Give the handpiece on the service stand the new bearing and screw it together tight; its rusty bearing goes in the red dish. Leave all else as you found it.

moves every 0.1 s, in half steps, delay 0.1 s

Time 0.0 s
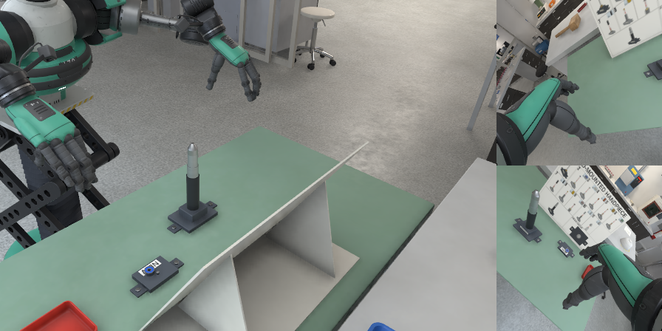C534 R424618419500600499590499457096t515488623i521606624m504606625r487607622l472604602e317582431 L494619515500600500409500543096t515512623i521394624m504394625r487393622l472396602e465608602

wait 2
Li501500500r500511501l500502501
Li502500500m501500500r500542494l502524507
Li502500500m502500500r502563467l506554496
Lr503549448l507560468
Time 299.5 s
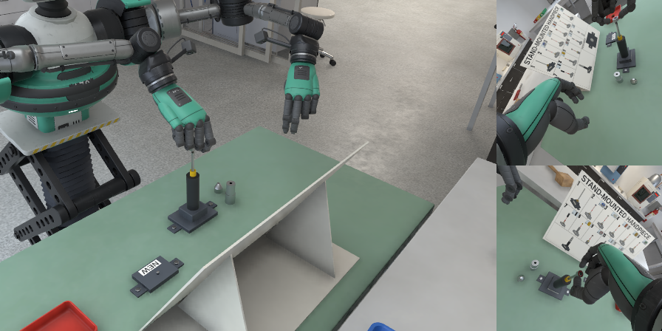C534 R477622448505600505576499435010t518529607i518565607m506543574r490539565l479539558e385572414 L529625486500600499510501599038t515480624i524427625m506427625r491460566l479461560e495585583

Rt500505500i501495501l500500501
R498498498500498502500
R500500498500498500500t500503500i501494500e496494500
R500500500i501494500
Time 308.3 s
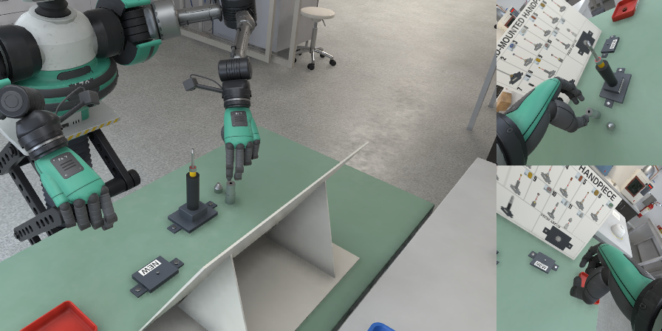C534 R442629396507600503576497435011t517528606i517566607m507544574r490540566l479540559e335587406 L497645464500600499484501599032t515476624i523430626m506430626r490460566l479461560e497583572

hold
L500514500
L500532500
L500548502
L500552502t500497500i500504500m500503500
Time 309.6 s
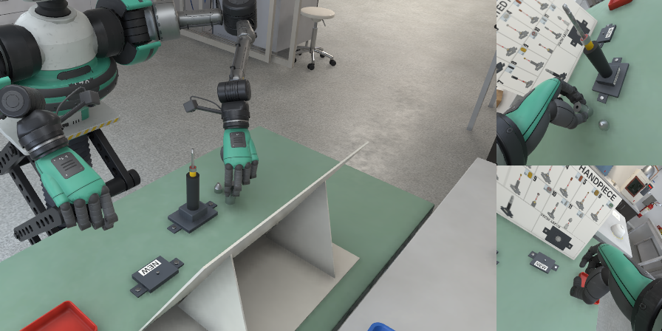C534 R442629396507600503576497435011t517528606i517566607m507544574r490540566l479540559e335586406 L497658464500600499484501599015t515470625i524442627m506439626r490460566l479461560e498586570

Lt502487496m500505497r500500497l501500497
Lt502489497i499504498r500500497
Lt501489497i499506498m500507498r500500497l501499497
Lr500500497
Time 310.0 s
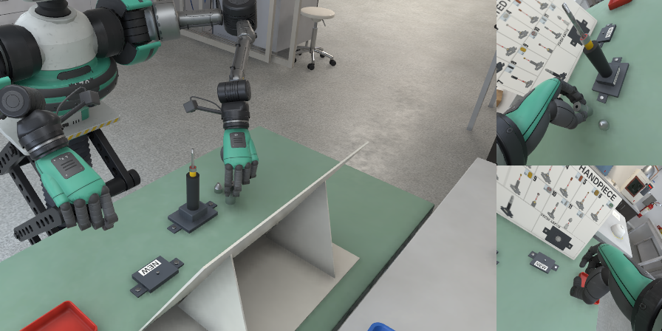C534 R442629396507600503576497435011t517528606i517566607m507544574r490540566l479540559e335586406 L497658464500600499484501599013t516468624i524441626m506439625r490460563l479461557e498586570

Lr500500497l500500498
Lr500500497l500500498
L500492500
L500478500t501488497i499506498r500499497l500499498
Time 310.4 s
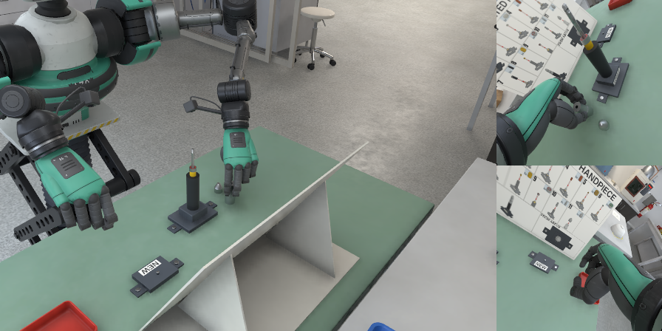C534 R442629396507600503576497435011t517528606i517566607m507544574r490540566l479540559e335586406 L497658464500600499484501599013t515468624i524442626m506440626r490460560l479460554e498586570

L496456497500498500500m499507497l500499498
L489430491500492500500t501487496
L482412488500488500500r500499499l500499499
L478402485500484502500i498507498l500499499e491454491
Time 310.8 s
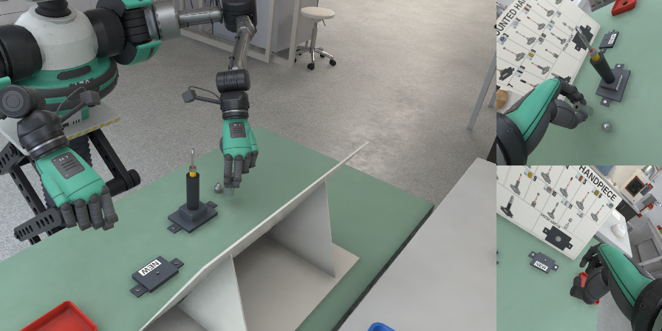C534 R442629396507600503576497435011t517528606i517566607m507544574r490540566l479540559e335586406 L496649463500600499481501598012t515468625i524442626m506440626r490459557l478459552e497584570

L476402483500484502500t501487496r500499499
L476402483500484500500t502485495i498508497m500508496r500498499
L476402483502482500500
L475402481502480500500e484450472
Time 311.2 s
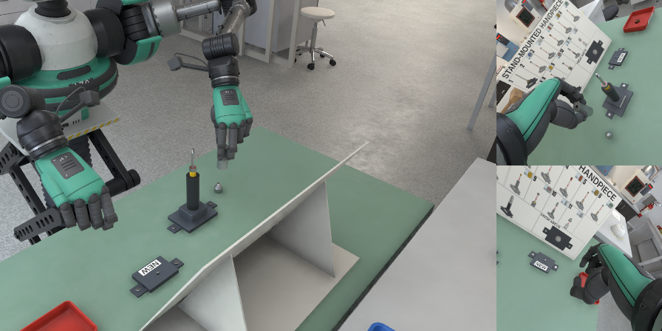C534 R442629396507600503576497435011t517528606i517566607m507544574r490540566l479540559e335586406 L491626459500600499468501595012t516468624i524442626m506440626r490457556l478458551e495572567

L464414472500480500500e481448462
L449432460500482500500e479450448
L446466456500486500500e483464444
L453508462500490500500e488480449
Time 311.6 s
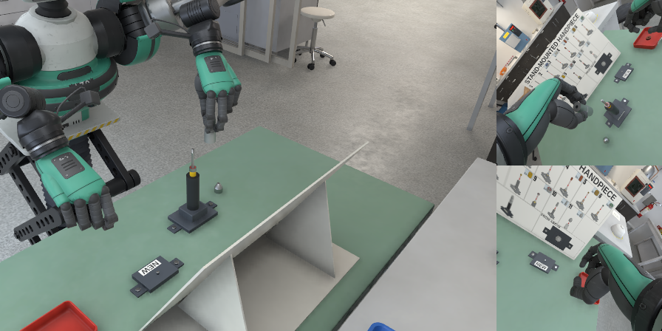C534 R442629396507600503576497435011t517528606i517566607m507544574r490540566l479540559e335586406 L484610454500600499456501590012t516468624i524442626m506440625r490457556l478458551e492564560

L471536475500492502500e496496464
L489538489
L500526498
L500514502
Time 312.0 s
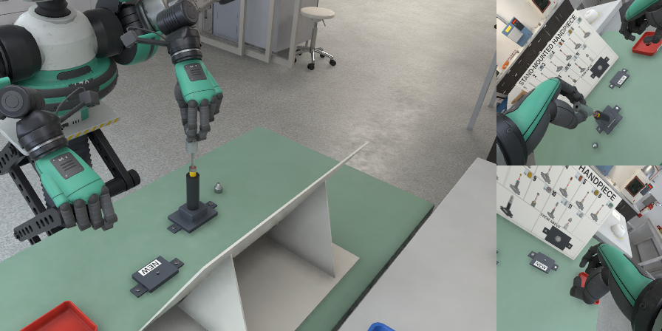C534 R442629396507600503576497435011t517528606i517566607m507544574r490540566l479540559e335586406 L477615448500600500451500587012t516468624i524442626m506440625r490457556l478458551e490562552

hold
hold
hold
L500506502
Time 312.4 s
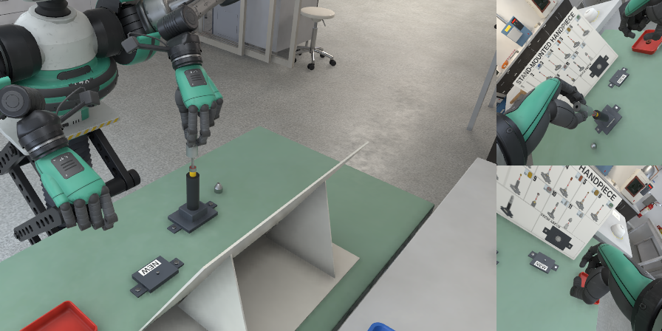C534 R442629396507600503576497435011t517528606i517566607m507544574r490540566l479540559e335586406 L477616448500600499451500587012t516468624i524442626m506440625r490457556l478458551e491563552

L502510502500498500500
L502512500500486500500
L500510500500470500500
L498508500500464500500
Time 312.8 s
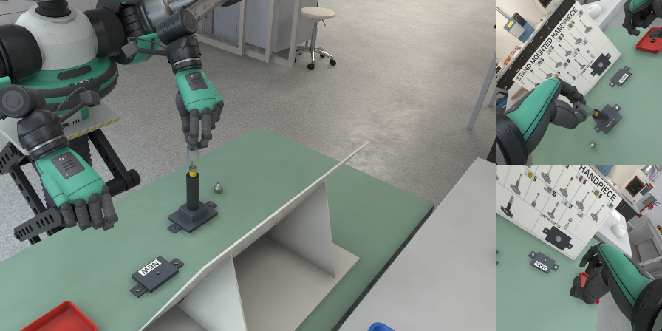C534 R442629396507600503576497435011t517528606i517566607m507544574r490540566l479540559e335586406 L477619448500600499442500581012t516468624i524442626m506440625r490457556l478458551e490562550

L500506500500464500500e485480476
L500502500500478498500
L500500500
hold
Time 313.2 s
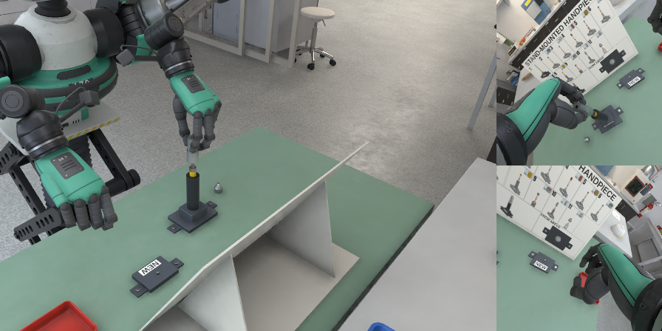C534 R442629396507600503576497435011t517528606i517566607m507544574r490540566l479540559e335586406 L477620448501600499429501571012t516468624i524442626m506440625r490457556l478458551e488560547

hold
L500510500
L498522500
L500534500t500485495m500507497
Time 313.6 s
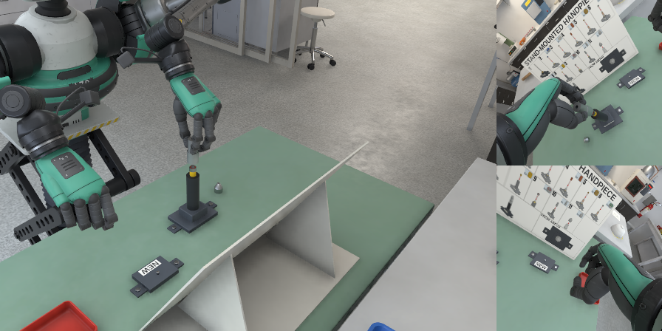C534 R442629396507600503576497435011t517528606i517566607m507544574r490540566l479540559e335586406 L477621448500600499429501571012t516468624i524442626m506440625r490457556l478458551e488560547

L500540500
L500534500
L500522500
L500510500
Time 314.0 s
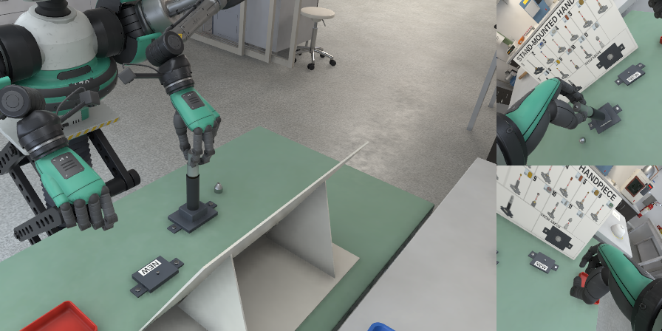C534 R442629396507600503576497435011t517528606i517566607m507544574r490540566l479540559e335586406 L477629448500600499429501571012t515468624i524442625m506440625r490457556l478458551e489563545

hold
L500502502502498502500
hold
L500502500500500500500
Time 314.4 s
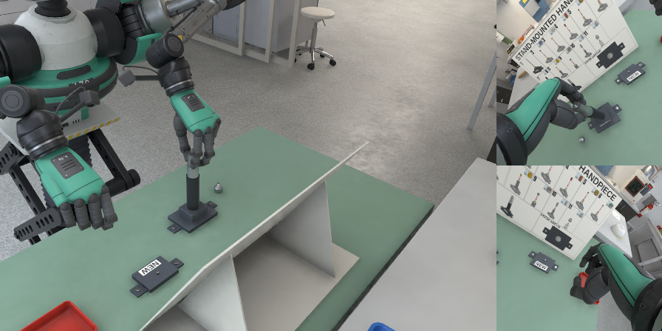C534 R442629396507600503576497435011t517528606i517566607m507544574r490540566l479540559e335586406 L477629448500600500429500570012t515468624i524442625m506440625r490457556l478458551e489563545

hold
hold
Lt502488497i499506498m500505498
L500502500500498500500t500496499i500502499m500502499
Lt500501500i500499500m500499500
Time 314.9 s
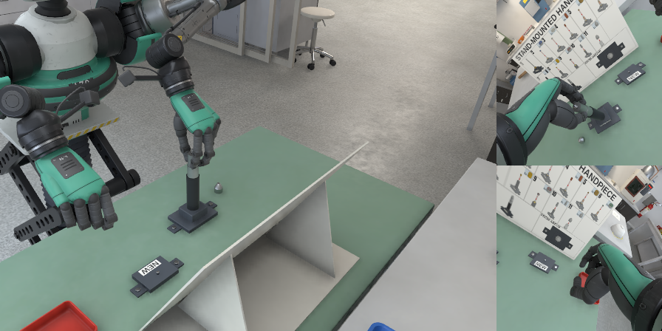C534 R442629396507600503576497435011t517528606i517566607m507544574r490540566l479540559e335586406 L477629448500600499429501570012t515468624i524442625m506440625r490457556l478458551e489563545

Lt500501500m500499500
Lt500502500i500498500m500498500
Lt500502500i500497500m500498500
Lt500505500i500492500m500494500r500501501l500501501
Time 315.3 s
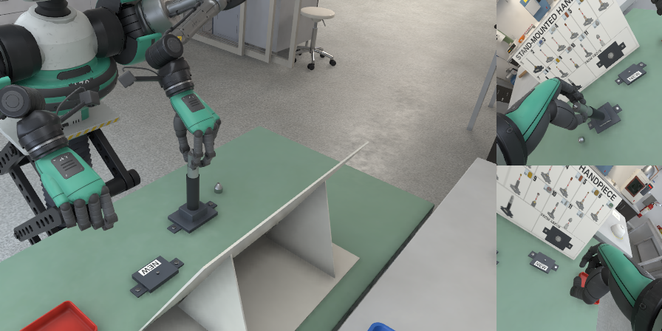C534 R442629396507600503576497435011t517528606i517566607m507544574r490540566l479540559e335586406 L477630448500600499428501570017t515471625i524440625m506438625r490457556l478458551e489563545

Lt500506500i500491500m500492500r500501502
Lt500504500m500494500r500502506l501502505
Lr500501504l501501503
Lr500503504l501501506
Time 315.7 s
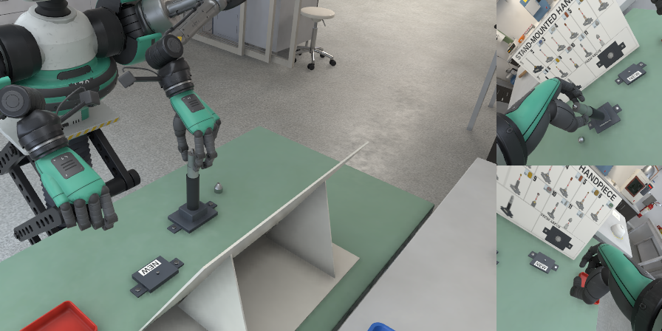C534 R442629396507600503576497435011t517528606i517566607m507544574r490540566l479540559e335586406 L477630448500600499428501570030t514476624i524431625m506430625r490459560l478460554e489563545

L500490500r500502503
L500478502r500501503l500501504
L500458504l500500502e491482509
L501438506r500500502e488474516
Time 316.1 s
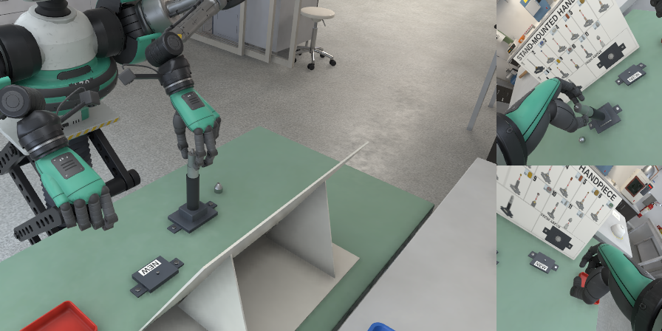C534 R442629396507600503576497435011t517528606i517566607m507544574r490540566l479540559e335586406 L477628448500600499428501570031t514476624i524431625m506430625r491461564l479461559e489563545

L509436523500506500500i500499500r500499501
L525450551500520500500r500499501
L533484568500530500500
L530520567500534500500
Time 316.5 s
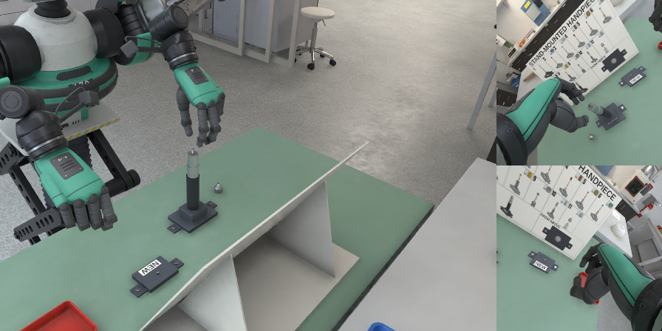C534 R442629396507600503576497435011t517528606i517566607m507544574r490540566l479540559e335586406 L480615455500600499435501576032t514476624i524430625m506430625r491460565l479461560e491562560

L525554553500534500500
L519576538500532500500e513546557
L514586531500532500500
L514592531500532500500
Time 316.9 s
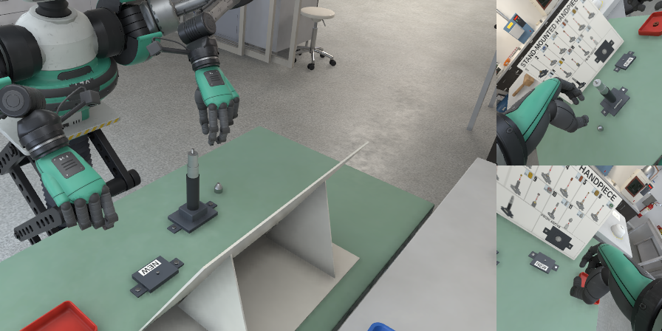C534 R442629396507600503576497435011t517528606i517566607m507544574r490540566l479540559e335586406 L485625465500600499453501588032t514476624i524430625m506430625r491460566l479461560e494570571

L514594533500532500500
L514588531500530500500
L511574525500524500500e500530520
L508550515500518500500
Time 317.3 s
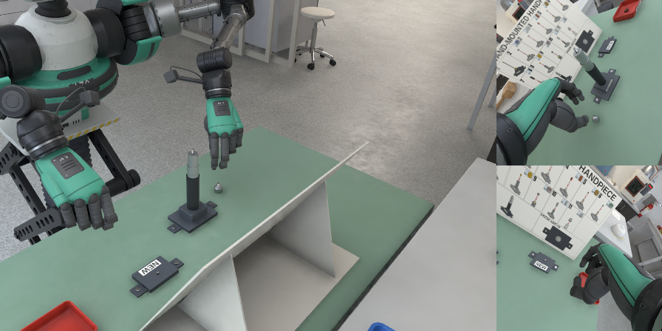C534 R442629396507600503576497435011t517528606i517566607m507544574r490540566l479540559e335586406 L488645472500600499475501597032t514476624i524430625m506430625r491460566l479461560e495581578

L505526507500510500500
hold
L500502502
hold
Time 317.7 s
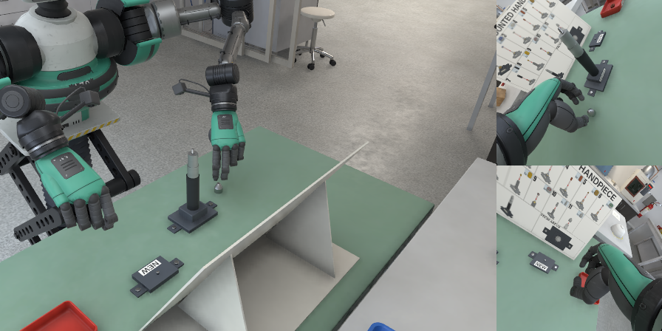C534 R442629396507600503576497435011t517528606i517566607m507544574r490540566l479540559e335586406 L489652474500600499484501599032t514476624i524430625m506430625r491460566l479461560e495584580

hold
L500514500
L500528500
L500544498
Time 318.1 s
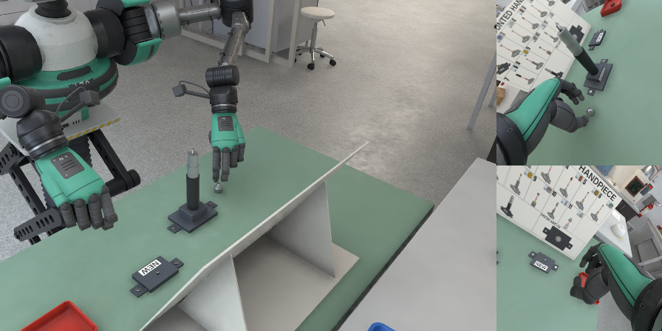C534 R442629396507600503576497435011t517528606i517566607m507544574r490540566l479540559e335586406 L490655474500600500484500599032t514476624i524430625m506430625r491460566l479461560e496585580

L502550498t501497500i500503500m500503500
L502542500t501494500i500505500m500505500
L500528500i500505500m500505500
L500514500t500495500i500505500m500505500
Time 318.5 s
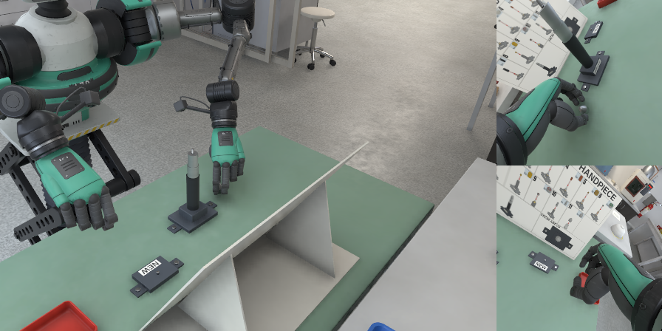C534 R442629396507600503576497435011t517528606i517566607m507544574r490540566l479540559e335586406 L490663473500600500484500599024t515472625i524433625m506434625r491460566l479461560e497588578

L500504500t500496500i500505500m500505500
Lt500495500i500505500m500505500
Lt500495500i500505500m500505500
Lt500499500i500505500m501500500
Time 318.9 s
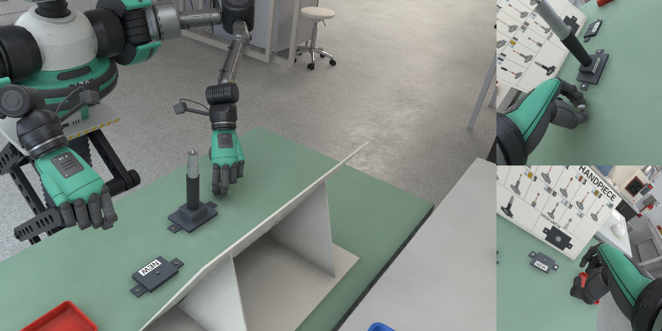C534 R442629396507600503576497435011t517528606i517566607m507544574r490540566l479540559e335586406 L490664473500600499484501599016t515470625i524439626m506439626r491460566l479461560e497588577

R500500500 Lt500499499
Lt500492498i499502499m500504498l500500499
Lt501486496i498504498m499507497r499500498l500500497
Lt502481495i498506498m499508497r500500497l501500497
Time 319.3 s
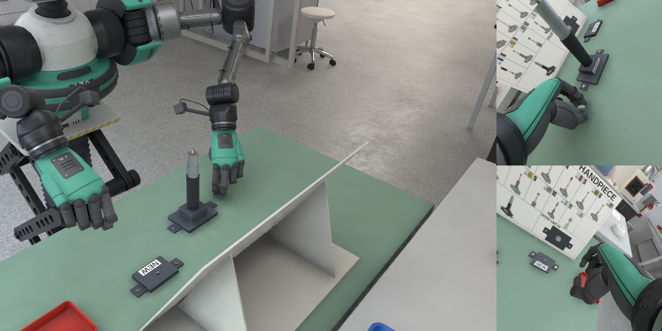C534 R442629396507600503576497435011t517528606i517566607m507544574r490540566l479540559e335586406 L490664473500600499484501599014t515469625i524441626m506440625r490460565l479461559e497588577

Li499507497r500500497
L500498500t501484495r500500497l501499498
L500484500r500500497l501500498
L498462496t501485495r500500497l500500498e497482504
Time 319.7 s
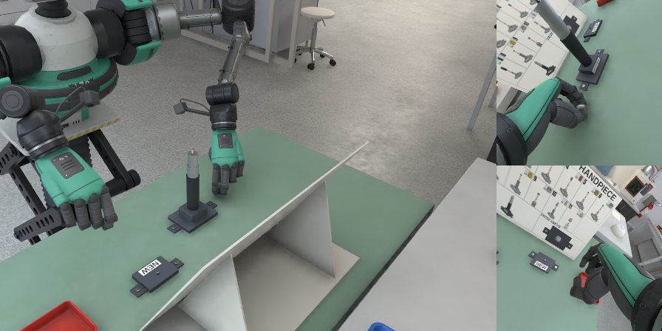C534 R442629396507600503576497435011t517528606i517566607m507544574r490540566l479540559e335586406 L490664473500600500484500599012t515467625i524441625m506440625r490460562l479460556e497588577

L495430489500494500500m500508497r500500497l500500498e496468499
L489404479500486500500e495462491
L485394474500484500500r500499498l500499498e494456487
L484390472500482500500
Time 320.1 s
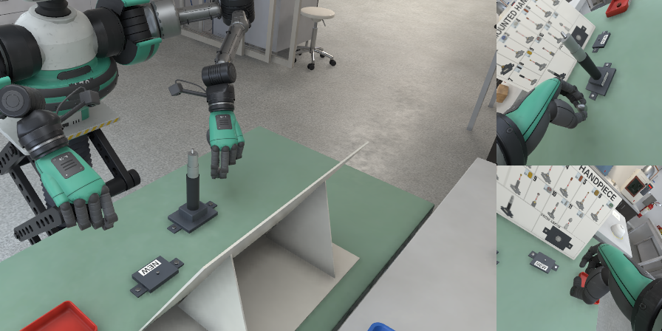C534 R442629396507600503576497435011t517528606i517566607m507544574r490540566l479540559e335586406 L488645470500600499476501597011t515467624i524441625m506440626r491460558l479460553e496580576

L486390471500482500500
L484390470500482500500r499499499l500499499
L481394462500480500500e486442455
L476404453502480500500e483438442
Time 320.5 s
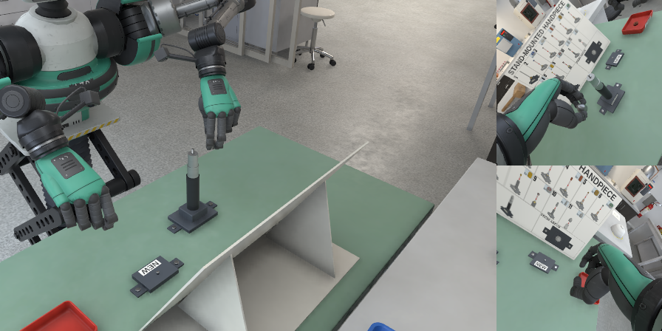C534 R442629396507600503576497435011t517528606i517566607m507544574r490540566l479540559e335586406 L484622463500600499462501593011t515467624i524441625m506440626r490459557l478459552e494570570

L468440435500482500500r500499499e484452421
L463480426500484500500e485466413
L475508443500488500500e490482433
L488520471e496496464
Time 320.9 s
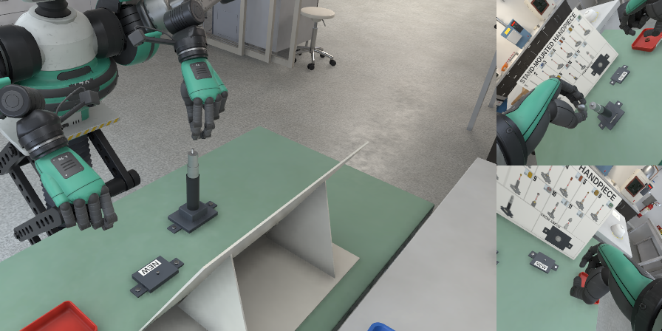C534 R442629396507600503576497435011t517528606i517566607m507544574r490540566l479540559e335586406 L478615451500600500452500588011t515467624i524441625m506440626r490458556l478458551e491562557

L497516492
hold
hold
hold
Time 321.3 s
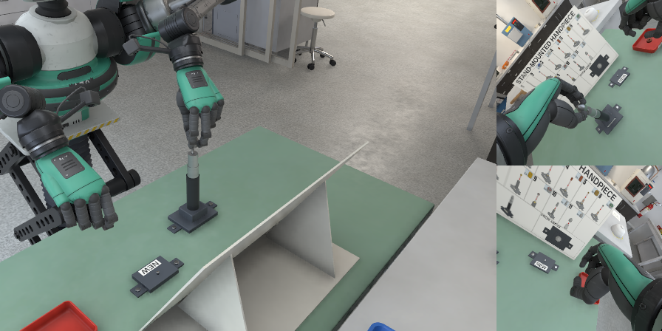C534 R442629396507600503576497435011t517528606i517566607m507544574r490540566l479540559e335586406 L477617449500600499451501587011t515467624i524441625m506440626r490458556l478458551e490562552

hold
hold
L498506502
L496510502500498500500
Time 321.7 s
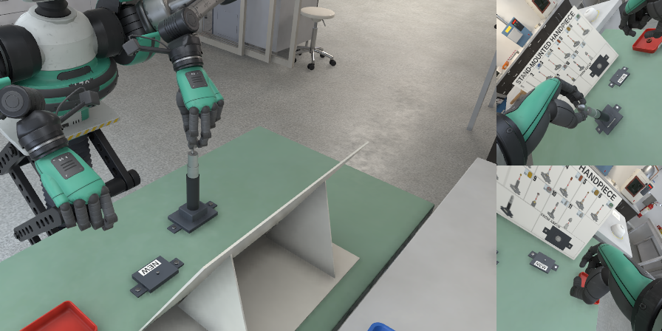C534 R442629396507600503576497435011t517528606i517566607m507544574r490540566l479540559e335586406 L477618449500600499451501587011t515467624i524441625m506440626r490458556l478458551e490562552

L496512500500484500500
L498510500500470500500
L498508500500464500500
L500506500500464500500
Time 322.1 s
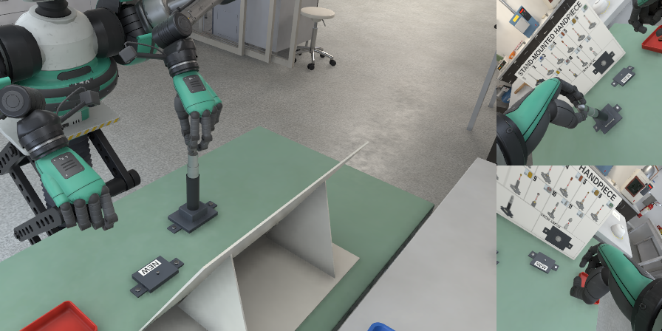C534 R442629396507600503576497435011t517528606i517566607m507544574r490540566l479540559e335586406 L477620449500600499439501579011t515467624i524441625m506440626r490458556l478458551e489561550

L500504500500478500500
hold
hold
Lt501486496i498508498m500509496r500499499l500500499
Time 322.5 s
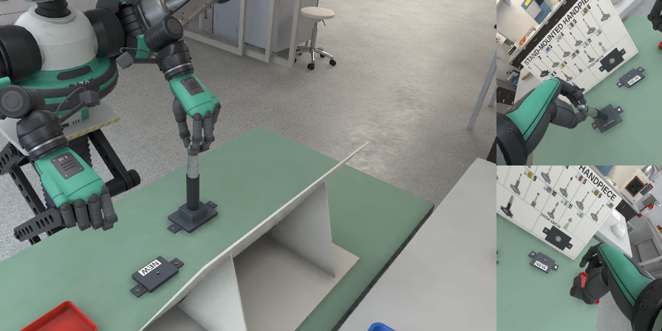C534 R442629396507600503576497435011t517528606i517566607m507544574r490540566l479540559e335586406 L477621449500600499429501571011t515467624i524441625m506440626r490458556l478458551e488560547

L500498500500492500500e493492493
L500500498500454502500e475476463
L502500498502412502500
L502500498502392502500
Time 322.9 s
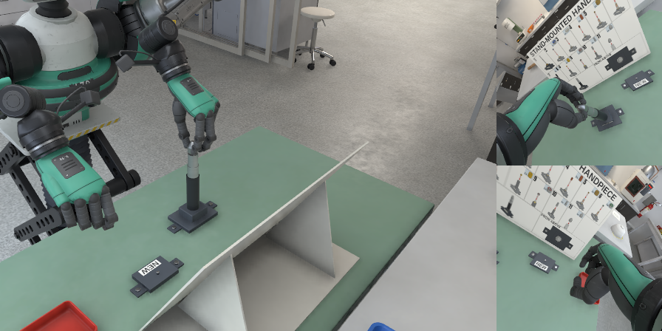C534 R442629396507600503576497435011t517528606i517566607m507544574r490540566l479540559e335586406 L477621449499600499410500544012t515467625i524441626m506441625r490457556l478458551e483556539

L500500500500386500500e448490406
L500502500500386500500
L500502500502386500500e453518413
L500502500502386502500
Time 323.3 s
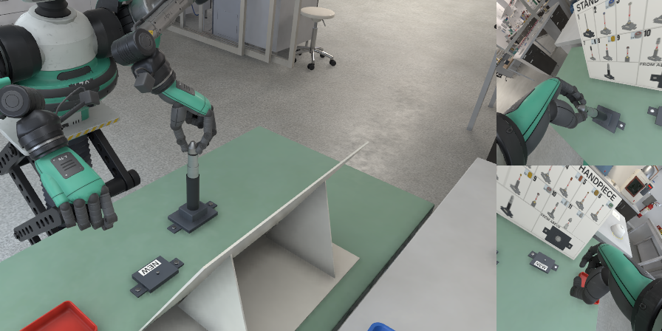C534 R442629396507600503576497435011t517528606i517566607m507544574r490540566l479540559e335586406 L477621448500600499404500473012t515468625i524441626m506441625r490457556l478458550e475556525

L500502500500388502500
L498502502500388502500t507484495m499508496e469538441
L497502504500394502500e453516449
L498500500500434500500t513485496m499509496
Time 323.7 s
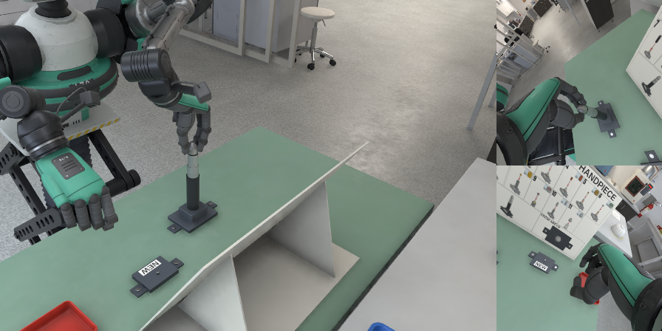C534 R442629396507600503576497435011t517528606i517566607m507544574r490540566l479540559e335586406 L477622449500600500464500407010t508467624i525442625m506442624r490457556l478458550e465563508

L500500498500476500500
L500500500t513485496i497508497
L500500502
L500500502500508500500
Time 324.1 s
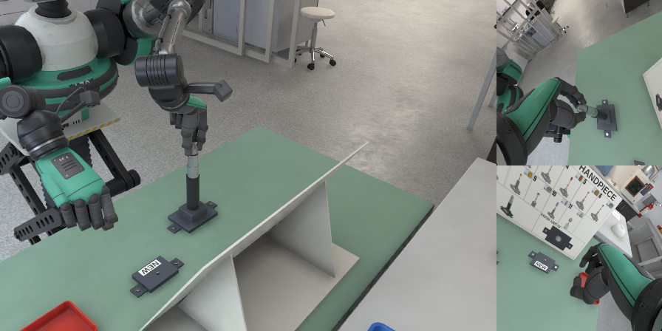C534 R442629396507600503576497435011t517528606i517566607m507544574r490540566l479540559e335586406 L477622449500600500473500404011t512467624i524442625m506441625r490457556l478458550e463564506

L500502502500548500500e525494525
L500500502500594500500e544486545
L500500500500616498500
L502500500500620498500t504485495i498510496m501505498
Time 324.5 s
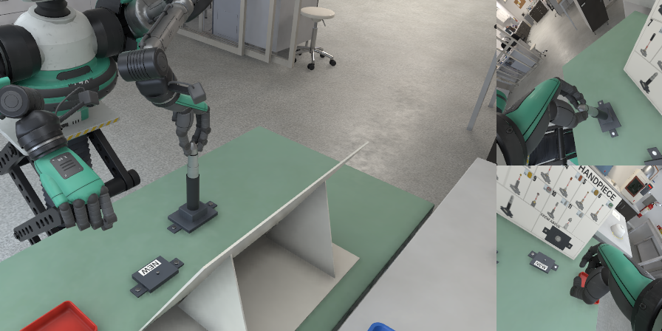C534 R442629396507600503576497435011t517528606i517566607m507544574r490540566l479540559e335586406 L476622449500600500433500425011t518467625i524440626m505443624r490457556l478458550e468562511

L504500498500620500500
L504500498500622500500t500485495i498511496m500503499
L503500496498622500500
L501500496498622500500e553510600
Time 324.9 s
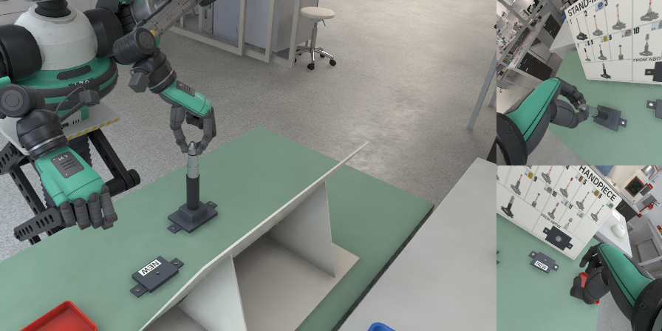C534 R442629396507600503576497435011t517528606i517566607m507544574r490540566l479540559e335586406 L477622449500600500400500505011t518468625i524440626m506443624r490457556l478458550e478557527

L500500498498620498500
L500500498498618498500t500485495e548540593
L500500498500612498500
L498500498498606498500
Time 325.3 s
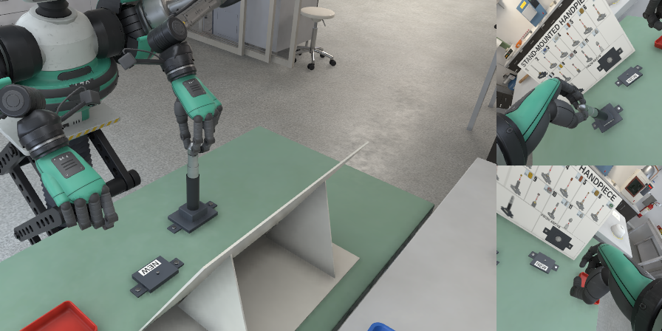C534 R442629396507600503576497435011t517528606i517566607m507544574r490540566l479540559e335586406 L477622449500600500440500580011t517467625i524440625m505443625r490457555l478458550e489562547

L498500498498600500500e525550541
L498500498498598500500
Re500500498 L498500498500598498500e523576493
L496500499500600498500
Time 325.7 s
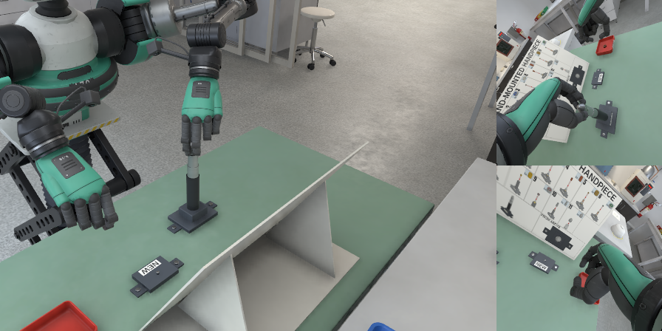C534 R442629396507600503576497435011t517528606i517566607m507544574r490540566l479540559e335586406 L477622449500600500510500599011t516467625i524440625m505442625r490457555l478458550e495573556

L494500501500604498500
L494500501500610498500
L494502501500618498500t500485495m501504498
L496502500500622500500e470516391
